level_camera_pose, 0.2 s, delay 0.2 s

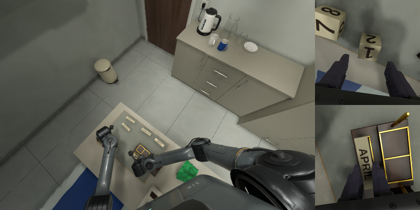R -136 921 -75, -16 98 13, 62 0 78, 21. L -343 890 18, -10 94 -33, 96 0 -28, 69. Base. Camera 989, 0 93 36, 100 0 0
R466730231484598513562500578021 L414722254490594467596500472069 B500500500

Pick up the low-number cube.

R466732231484598512562500578013 L414725254490594467596500472069
